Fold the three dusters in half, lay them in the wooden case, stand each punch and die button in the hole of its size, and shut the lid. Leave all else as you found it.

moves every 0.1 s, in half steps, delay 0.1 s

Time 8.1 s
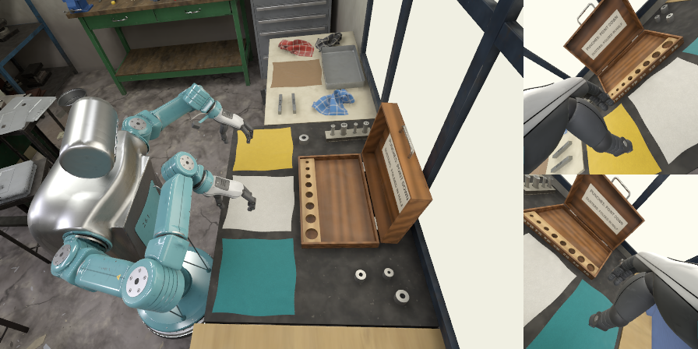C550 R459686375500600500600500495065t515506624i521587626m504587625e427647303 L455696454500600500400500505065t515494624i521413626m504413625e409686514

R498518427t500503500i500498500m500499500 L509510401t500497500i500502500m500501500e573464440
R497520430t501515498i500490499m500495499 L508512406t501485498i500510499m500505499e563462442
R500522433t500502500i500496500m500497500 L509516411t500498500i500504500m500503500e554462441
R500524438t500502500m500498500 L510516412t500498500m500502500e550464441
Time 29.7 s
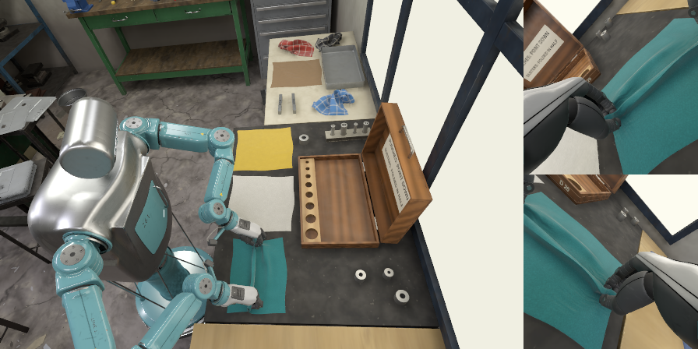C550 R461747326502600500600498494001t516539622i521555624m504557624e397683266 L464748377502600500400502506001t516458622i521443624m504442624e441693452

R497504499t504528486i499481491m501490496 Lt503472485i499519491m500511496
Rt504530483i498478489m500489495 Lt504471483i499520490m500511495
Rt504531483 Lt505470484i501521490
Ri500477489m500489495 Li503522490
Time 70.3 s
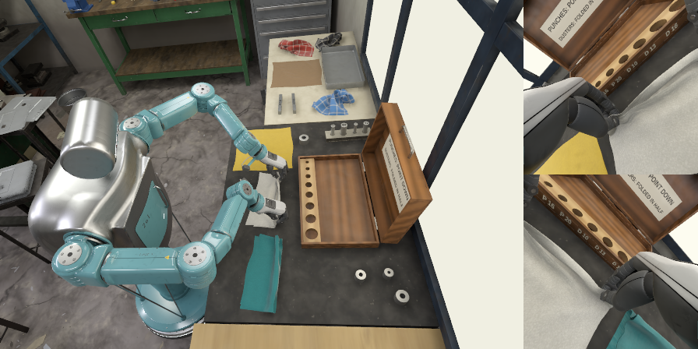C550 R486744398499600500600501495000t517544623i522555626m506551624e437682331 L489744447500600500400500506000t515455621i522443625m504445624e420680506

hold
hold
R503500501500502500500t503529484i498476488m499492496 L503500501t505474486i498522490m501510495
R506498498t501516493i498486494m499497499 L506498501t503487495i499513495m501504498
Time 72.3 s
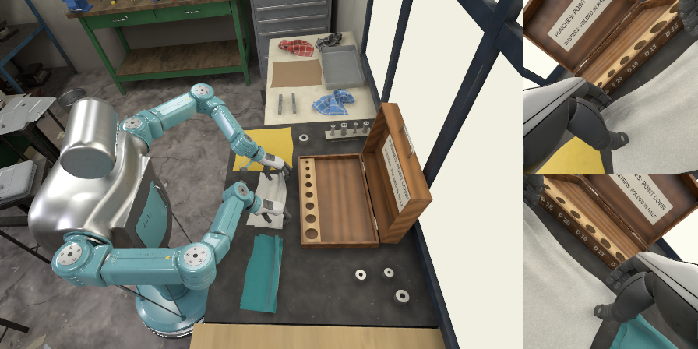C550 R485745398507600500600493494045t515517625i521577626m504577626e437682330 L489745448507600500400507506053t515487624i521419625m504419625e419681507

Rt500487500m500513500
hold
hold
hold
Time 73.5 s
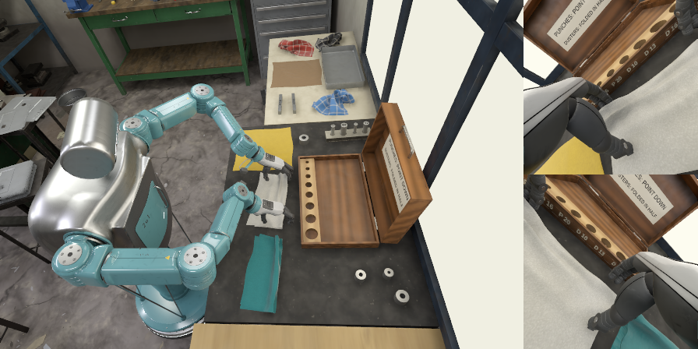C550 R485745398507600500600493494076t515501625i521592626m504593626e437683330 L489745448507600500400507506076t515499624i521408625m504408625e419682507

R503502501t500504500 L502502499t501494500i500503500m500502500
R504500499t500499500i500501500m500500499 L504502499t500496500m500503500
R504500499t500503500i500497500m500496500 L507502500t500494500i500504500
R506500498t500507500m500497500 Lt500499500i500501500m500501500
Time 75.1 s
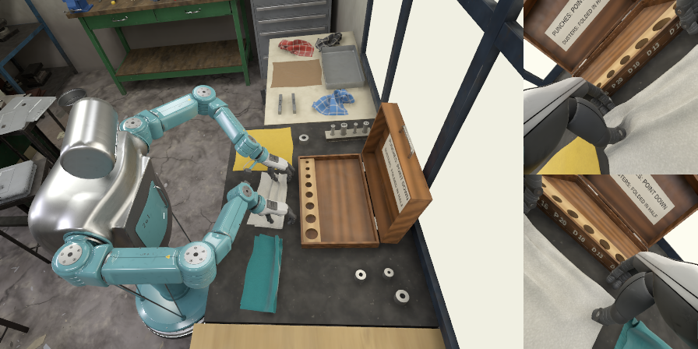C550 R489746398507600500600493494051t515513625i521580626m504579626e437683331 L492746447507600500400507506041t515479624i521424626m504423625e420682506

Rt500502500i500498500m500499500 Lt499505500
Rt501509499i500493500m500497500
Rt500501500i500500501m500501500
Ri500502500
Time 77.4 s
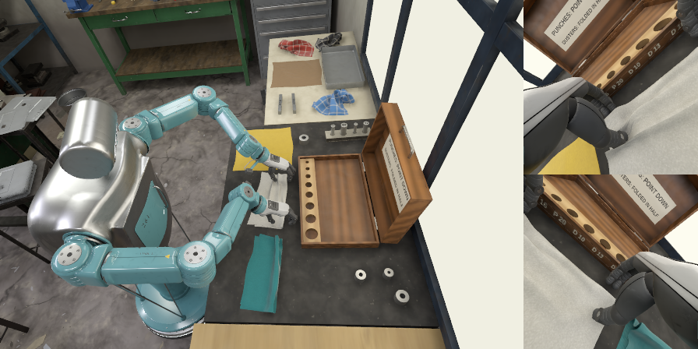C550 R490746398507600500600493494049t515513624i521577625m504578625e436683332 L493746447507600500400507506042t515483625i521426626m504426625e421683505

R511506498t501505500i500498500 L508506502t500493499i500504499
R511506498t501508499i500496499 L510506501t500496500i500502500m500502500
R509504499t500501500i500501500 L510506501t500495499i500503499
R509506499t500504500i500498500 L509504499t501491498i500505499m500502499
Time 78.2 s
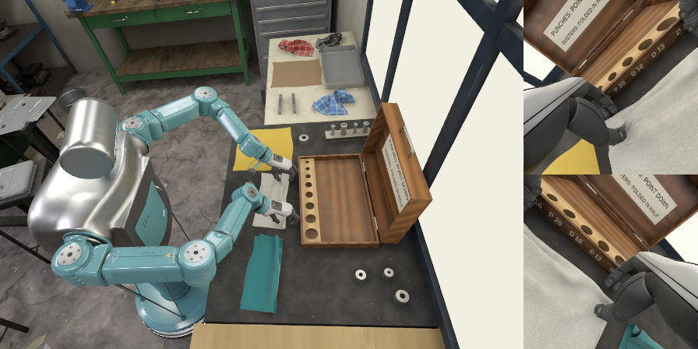C550 R493746397507600500600493494036t515520624i521570625m504573625e436683333 L496747447507600500400507506027t515474624i521434624m504431625e422683503

R506506498t500502500 L507504500t501487497i500508498m500506499
Rt500502500 L504500499t500499501i500501501
Lt499504502i500499502m500501501
Rt500503500 Lt499505502i500498501
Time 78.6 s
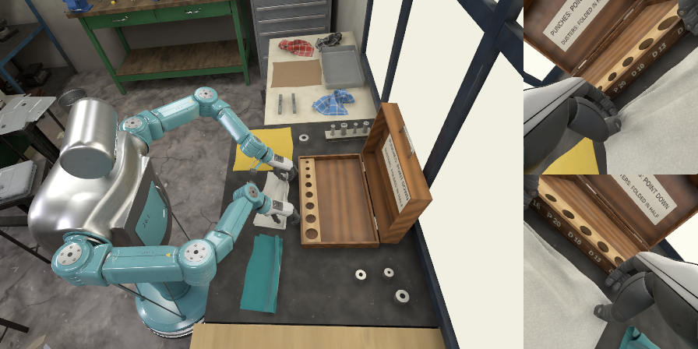C550 R494746397507600500600493494037t515519625i521572625m504572625e436683333 L497747447507600500400507506005t516461621i521443623m504438623e423683503

Lt499505502i500499501
Rt500504500 Lt500505502i500499501
Li500499501m500500501
Rt500504499 Lt500503501
Rt500505499
Lm500501500
Lt500503501
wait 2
R502502499t500502500i500501501m500501501 L504500499498500501500i500499500m500499500
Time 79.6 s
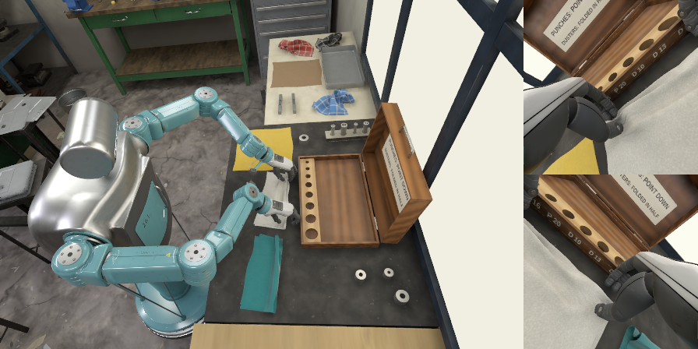C550 R494746397507600500600493494035t515522624i521572625m504572625e436683333 L497747447507600500400507506012t516467623i521441625m504439625e423683503

R502498499 L507496500t500504501i500497501
R502494499t500501500i500501500 L504492499t500509501i500491501m500492501
R500488500t500499500i500501500m500501500 L500486500t500503500i500495500m500496500
R498474501t500497500 L497472499t500507500i500492500m500492500
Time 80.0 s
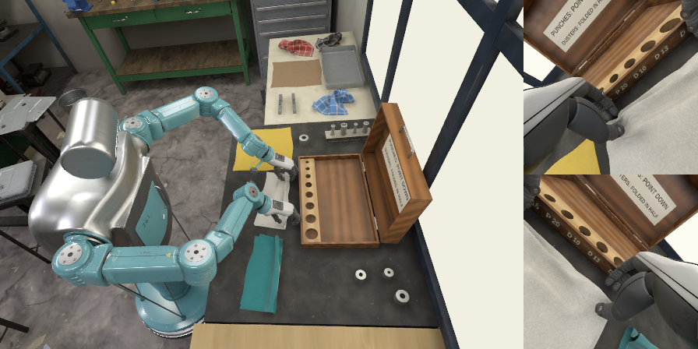C550 R494746397507600500600493494035t515523624i521573625m504573626e437683333 L498746447507600499400507506022t515472624i521435626m504435626e423683503

R497462499498500501500t500496500i500502500m500501500 L496460501501500502500t500501500i500498500m500499500
R494454499499500503500t500491500i500507500m500507500 L491450501499500503500t500506500i500494500m500494500
R487452499t500487500i500512500m500512500 L485448503499500503500t500510500i500490500m500490500
R473452499499500503500t500483500i500516500m500516500 L473450503499500503500t500515500i500485500m500485500
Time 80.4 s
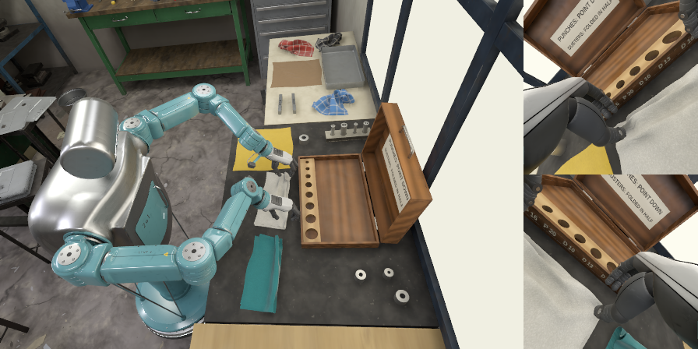C550 R493738397506600500600494494046t515517624i521578626m504578626e437679332 L496737447506600499400506506032t515477624i521429625m504429625e422679504

R458458498t500485500i500514500m500514500 L459458503501500504500t500518500i500483500m500483500e481474519
R451468501499500503500 L448468505t500517500i500484500m500484500
R448480501501500504500 L444480506
R445492500 L443492504501500504500
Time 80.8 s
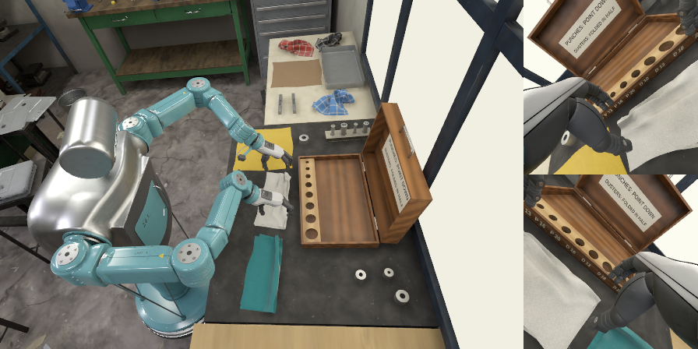C550 R484729397505600499600495494078t515500624i521594626m504594626e437673328 L487729448504600499400504506073t515497625i521409626m504409626e418675509

R443496501499500503500 L444496503
R446498502499500503500 L447498503
R452498503 L451500506
R462500501499500503500 L463500505499500503500
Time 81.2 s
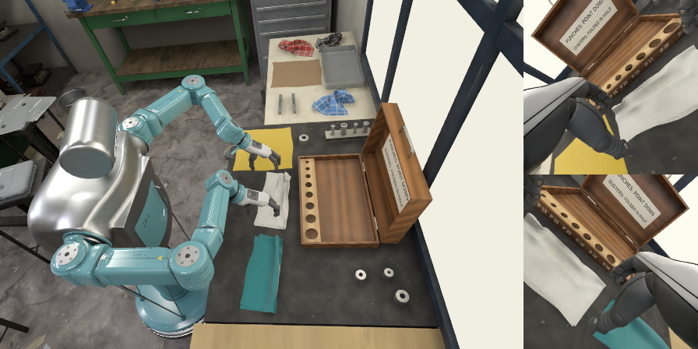C550 R472729397503600500600497494079t515499624i521594626m504594626e437672326 L475728449503600500400503506079t515501624i521406626m504406625e412674513

R474500500 L475500502
R487500502 L488502500
L496502501
hold
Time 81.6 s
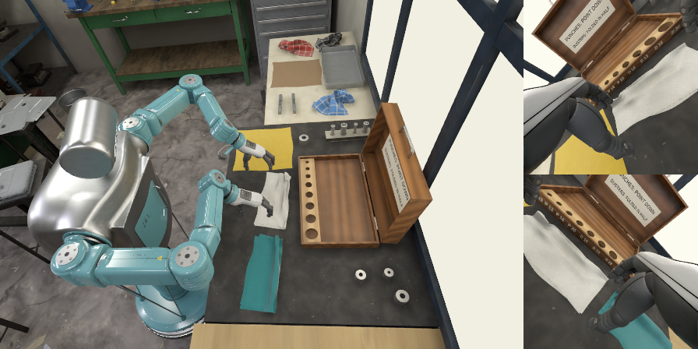C550 R468728397502600499600498494079t515499624i521594626m504594626e437672326 L471728449501600499400501506079t515501624i521406626m504406625e409674515

hold
hold
B500503500
B500511499
B500522499
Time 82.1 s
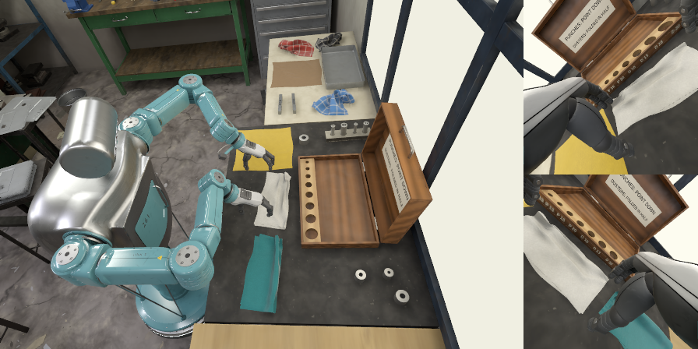C550 R468728398502600500600498494079t515499624i521594626m504594626e437672326 L471728450501600500400501506079t515501624i521406626m504406625e409674516

B500534499
B500545499
B500553498
B501558497
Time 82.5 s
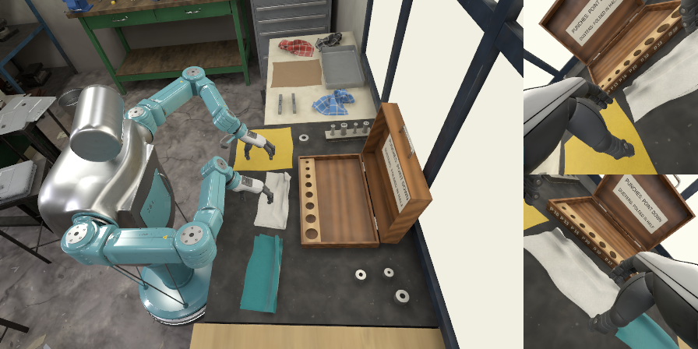C550 R469728414502600500600498494079t515499624i521594626m504594626e438672340 L472728466501600500400501506079t515501624i521406626m504406625e410674529

R500500500 B501562497
B501563498
B500562498
B500559498
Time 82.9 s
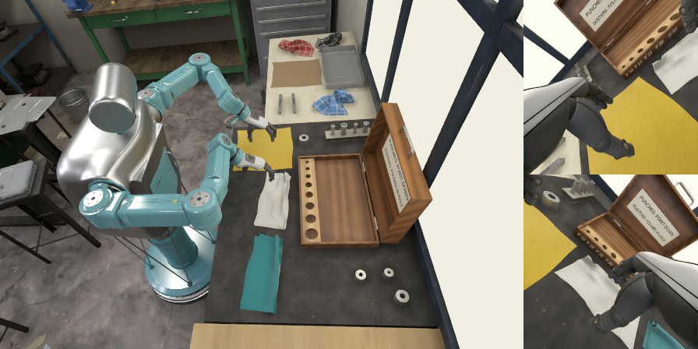C550 R471728441502600499600498493079t515499624i521594626m504594626e439672366 L474728493501600499400501507079t515501624i521406626m504406625e413674556

B501554498
B501546498
B500537498
B500526499
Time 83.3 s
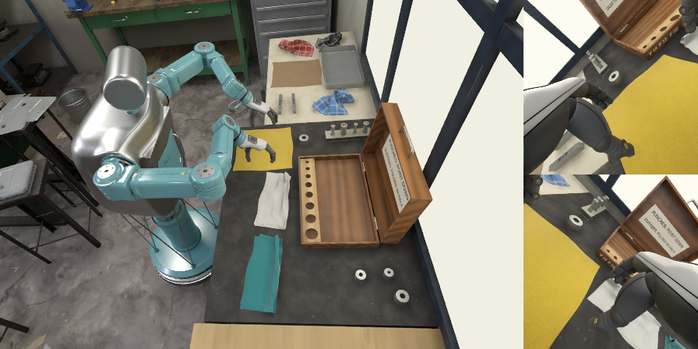C550 R472729463502600499600498492079t515499624i521594626m504594626e440672390 L476728515501600499400501508079t515501624i521406626m504406625e416674580

B500515500
hold
hold
hold
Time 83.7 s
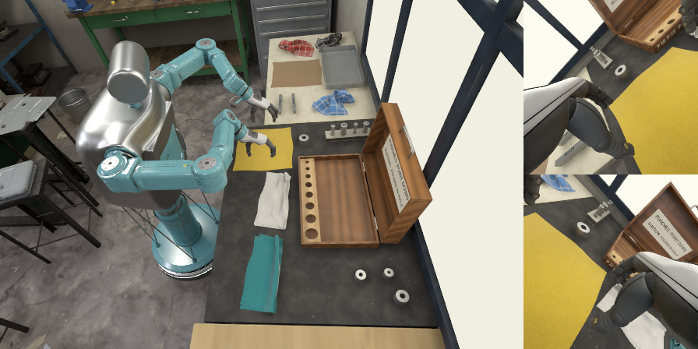C550 R473729468502600499600498492079t515499624i521594626m504594626e441672398 L477728520501600499400501508079t515501624i521406626m504406625e416674588

hold
hold
hold
hold
R499506503 L498506501
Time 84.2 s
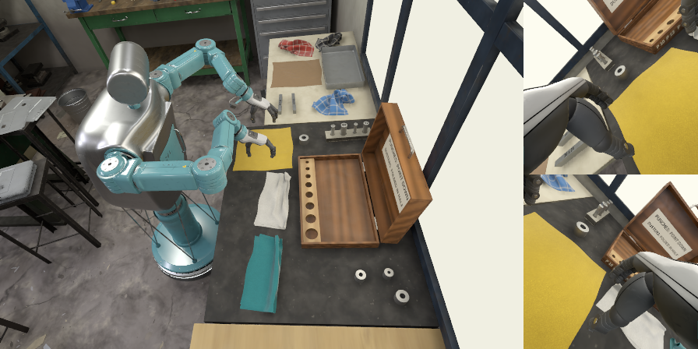C550 R473728468502600499600498492079t515499624i521594626m504594626e441672397 L477728520501600499400501508079t515501624i521406626m504406625e416674587

R499512506500498500500 L495512503500498500500
R495520508 L492522505
R495526508500498500500 L488528508500498500500
R497534509501496502500 L487536506500496500500
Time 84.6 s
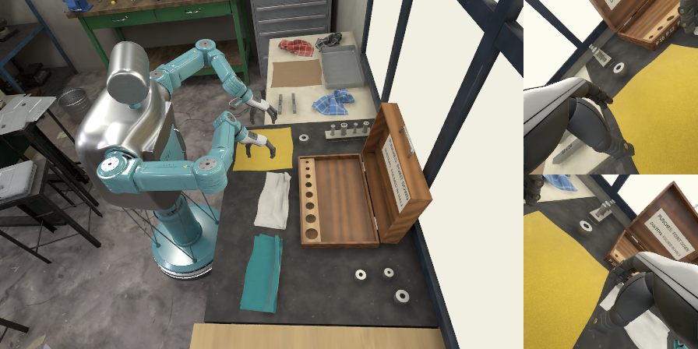C550 R472731469502600499600498493079t515499624i521594626m504594626e441673398 L476731521501600499400501507079t515501624i521406626m504406625e416675588

R498538508 L491540504502496499500
R499542506500498500500 L494542502
R498542501 L497542502500498500500
R500538500 L498538501
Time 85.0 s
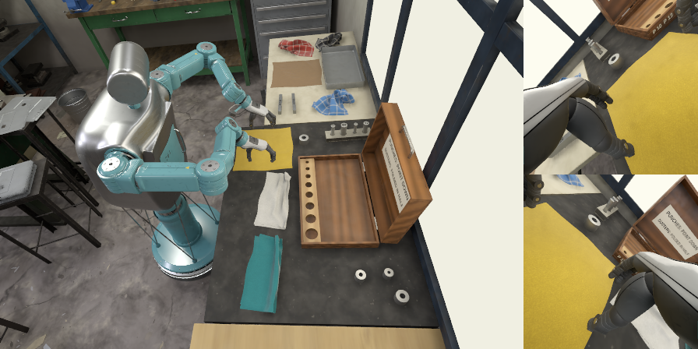C550 R472740471501600499600499495079t515499624i521594626m504594626e441677400 L474740522502600500400502505079t515501624i521406626m504406625e415679588

R500534500 L500534500
R500526500 L500526500
R500518500 L500518500
R500510500 L500510500
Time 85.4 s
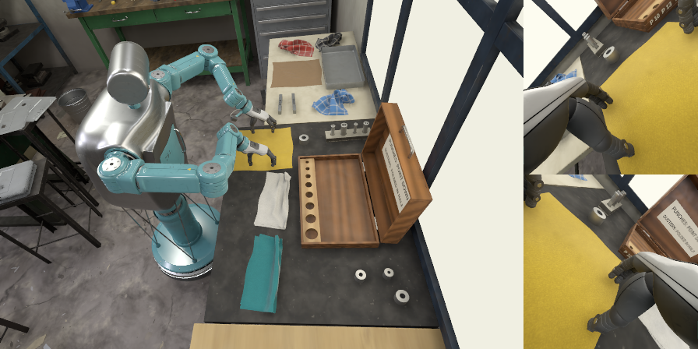C550 R472746471501600499600499495079t515499624i521594626m504594626e440681400 L474746522502600500400502504079t515501624i521406626m504406625e415682587

hold
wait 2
L500500500
R500504500 L500504500
R500506500 L500508500
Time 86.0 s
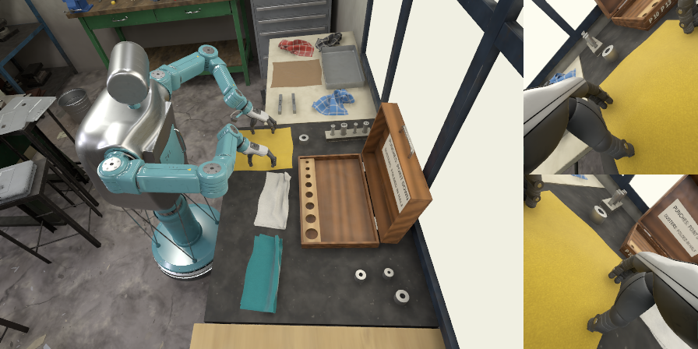C550 R472747471502600500600498495079t515499624i521594626m504594626e440682401 L474747522502600500400502504079t515501624i521406626m504406625e415682587

R500508500 L500508500
L500510500
Rm501500500
hold
L498508501
Rt500502500i500501500 Lt500496500i500501500m500501500
Rt501509501i500496500m500497500 Lt500489501i500506501m500504500
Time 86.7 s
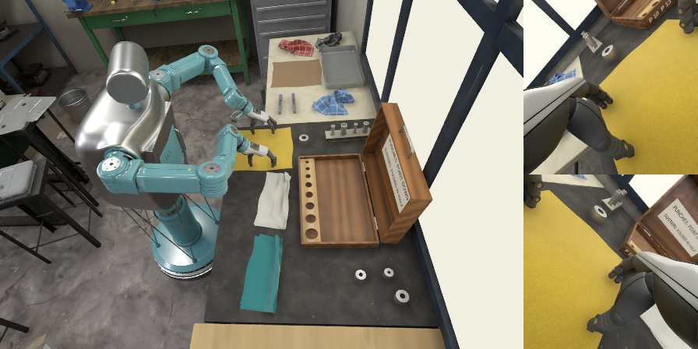C550 R472747471502600500600498495080t515499624i521594626m504594625e440682401 L474747522502600500400502504080t515501624i521406626m504406625e416683587

Rt501521501i500488501m500493500 Lt501478501i500513501m500508500
Rt502535498i499479500m500488499 Lt502465498i499520500m501513500
Rt503544494i499476499m500485499 Lt503458494i499523498m501514499
Rt503539492i500480497m500487499 L504508502t503462492i500520496m500512498
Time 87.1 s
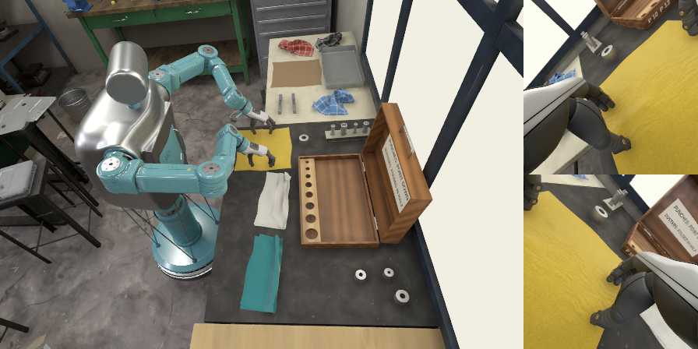C550 R471747471501600500600499495054t515513625i521579626m504585625e440682401 L473747522501600500400501504052t514486625i521421626m504416625e416682587

R507508496501500497500t503530490i500481494m500482498 L504508502501500497500t503472491i500520494m500518497
R498506497t500509497i500487496m500485498 Lt500493498i500514497m500514499
Rt500499501i500493498m500491499 L496504501t499503502i500505499m500508500
Rt498484505i500507501m500503501 Lt498517505i500492502m500495501
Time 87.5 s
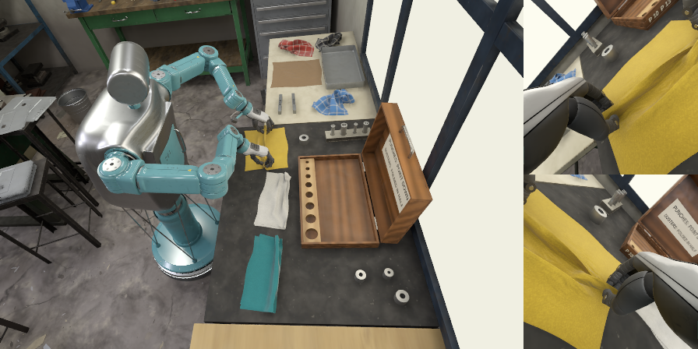C550 R472748471502600500600498495003t517546618i521561623m504567623e440682400 L474748522503600500400503504003t517455618i521440623m504434623e415683587

Rt498478506i500511502m500507502 Lt498521506i500489503m500493502
Rt498472505i500518503m500514502 Lt499527504i500482502m500487502
Rt499483503i500508502m500506502 Lt499516503i501489502m500495502
Rt499481502i500507501m500507502 Lt500519502i501489501m500493501
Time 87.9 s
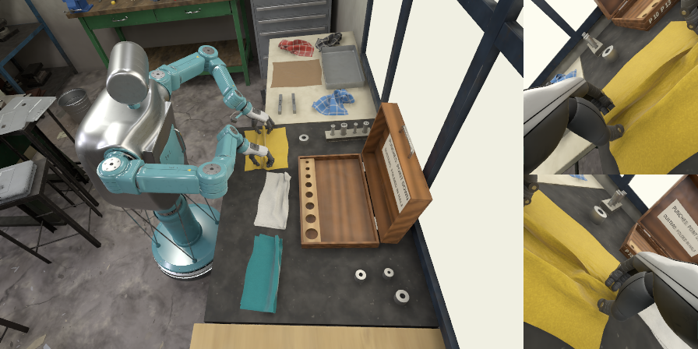C550 R472747471503600500600497495032t516527623i521575625m504575625e440682400 L474747522503600500400503504032t516472623i521426625m504425625e415683587

Rt499486501i501501500m500501501 L496506501500500500500t500515502i500499501m500500501
R497508499499500498500t499486501i501500500 L496508501t500515501i500501500
R497508499t500496501i500499500 Lt500505501i500502500m500501500
Rt500507500i499496499m500498499 L496510501500500500500t500495500i500503499m500502499
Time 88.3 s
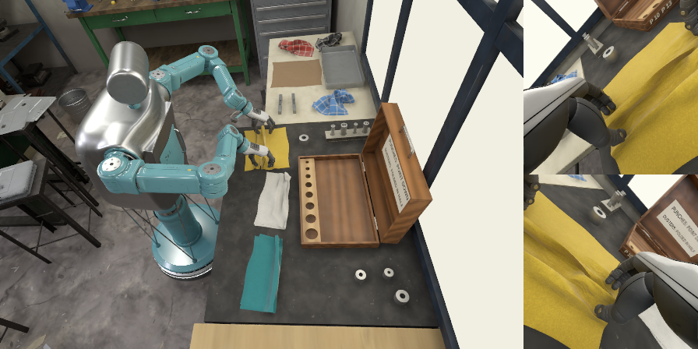C550 R472747471503600500600497495041t515520624i522577625m504577626e440682400 L474747522504600500400504504040t515478624i521423626m504424626e415683587

Rt501519497i499489498m500494498 Lt501485497i500508498m500504498
R498508501499500498500t503530491i499481496m500489497 Lt502475494i499515497m500508498
Rt504537486i500478494m500487497 L501508502t504466487i499521495m500512497
Ri500483495m500489498 L503504501501500497500t504471487i499518494m500511497
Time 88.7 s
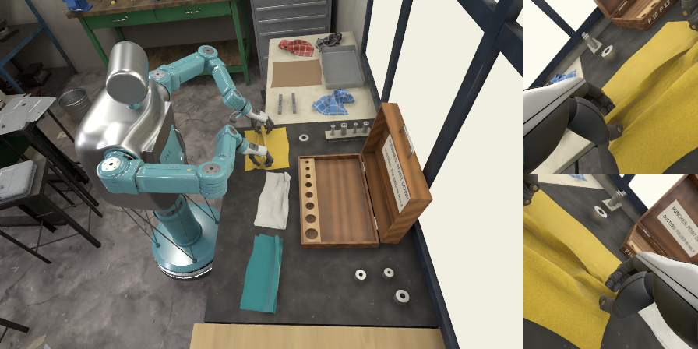C550 R471748471503600500600497495008t517542619i520562623m504569623e440682400 L473748522503600500400503505014t516461621i521435623m504429624e415683587

R499502498t501513495m500492499 L498504501t502483493i500513496m500510498
R497504499501500497500t501509497i499490497 L498504501499500498500t501491497i500510498
R500506500t501508497 L501506502499500498500t501491496i500511497
Rt500506498i500491497m501495499 Lt500493497i500510497m500503500
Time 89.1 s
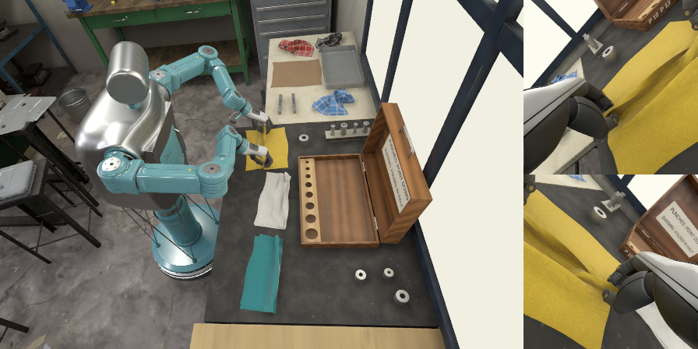C550 R472748471505600500600495495000t517547618i520561623m504564623e440683401 L473748522505600500400505505000t517451618i521439623m504439622e415683587

R500508500500500500500t501508498i500489497m501494499 Lt500492497
R500508500499500498500 L500508500502500499500t500493498i500509497m500502500
Rt502518491i499483493m500490497 L500508500501500497500t501485493i499515495m500506499
R500508500500500500500i499482493 Lt501484492i499516494m500506498
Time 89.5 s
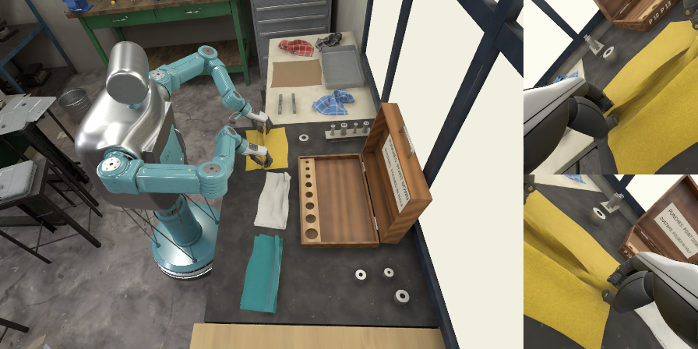C550 R472748471507600500600493495000t517547619i521561624m504563624e440683401 L473748522507600500400507505000t517451619i521439623m504439623e414683587

Rt502521489i499479492m500488496 Lt502480489i499519492m500508497
Rt503522488i500479491 Lt503478488i499520492
Ri500478490m501488495
Rt503523487i500477490m501487495 Li499521491m501507497
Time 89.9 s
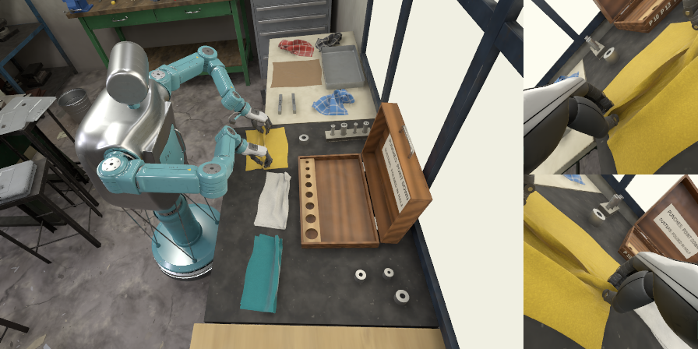C550 R472748471507600500600493495000t517547620i521561624m504562625e440683401 L473748522508600499400508505000t517451619i520439624m504442622e414684588

Lt503477487i500522491
L502508503
hold
L502506499i498523490m500507497
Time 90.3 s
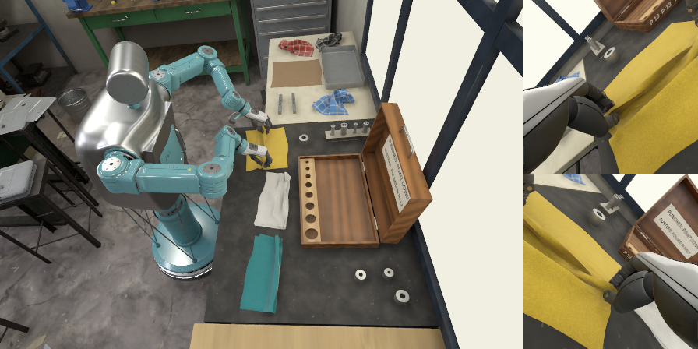C550 R472748471507600500600493495000t515547620i516561624m504561624e440683401 L473748522508600500400508504000t519451619i522439624m505443622e414684588

hold
R500508500t505524487
Lt501477486
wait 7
Rm501487495
hold
Ri504476490
R499508498t505524486
R499504498 L499504498
R497498499 L499496498
R496488501 L496486498499500503500
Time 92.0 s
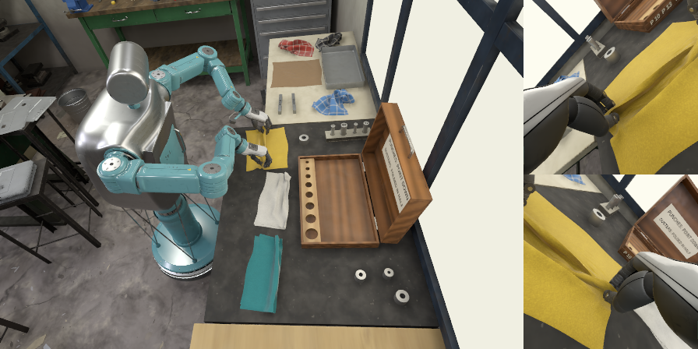C550 R472747471507600500600493495000t515547620i515562624m504561625e440683401 L474748522508600500400508504000t519450619i523439625m505444622e414684588

R496472501501500502500t505525486i504475489 L496470498
R491460501499500503500 L493460500499500503500t501477487
R488452500499500503500 L490452499501500504500
R485450503501500504500m501488494 L488450500501502504500
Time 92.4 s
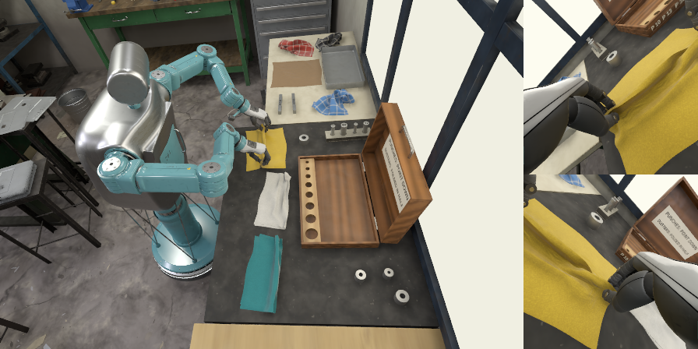C550 R470742471506600500600494495000t517547620i520562625m504560625e440680400 L472742522506600499400506504000t519449619i523438625m505444622e413681588

R482450502 L484448501i497524489m500507497
R479450501501502504500 L482450502501502504500t501477486i497525489
R477450501m500487494 L479450501
R474452500499502503500 L478454500501502504500
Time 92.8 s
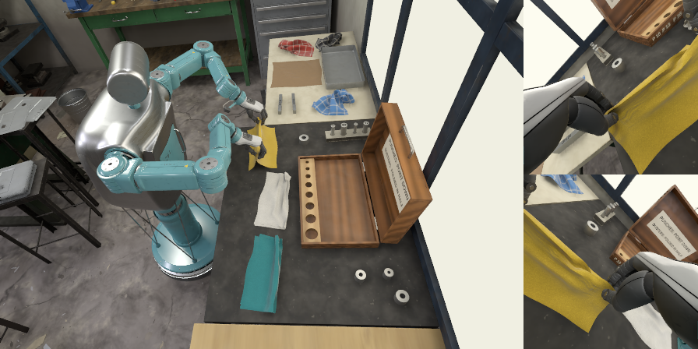C550 R467732471503600500600497495000t518547620i521562625m505560625e441674399 L469731522503600500400503506000t517449619i518438625m504444622e412677590

R472454501499502503500 L474456500m501507497
R471458502501500504500i498474489 L472458501499500503500
R471466502 L472464501499500503500
R475472502499500503500t502526485 L475472502
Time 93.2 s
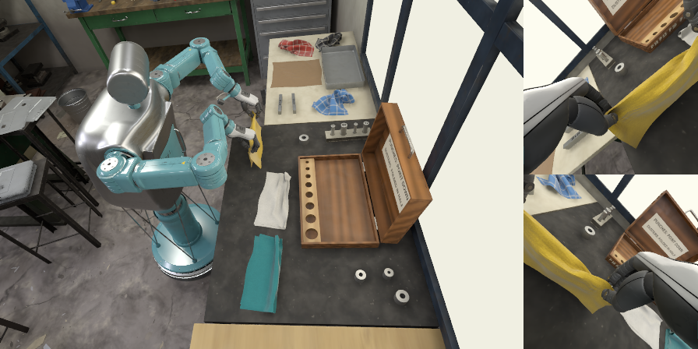C550 R461722472501600500600499494000t518547620i522562625m504560625e441668399 L464722522501600499400501506000t516449619i517438625m504444622e409674592

R478480503 L479480501501500502500
R487488502 L487488502501500502500
R493496500
L498500501
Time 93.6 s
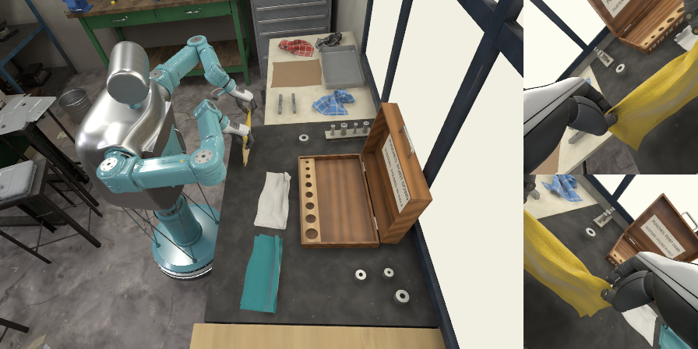C550 R456717472500600500600500494000t519547620i525561626m504560625e441666400 L459717522500600500400500506000t516449619i517438625m504444622e407672593

hold
hold
hold
hold
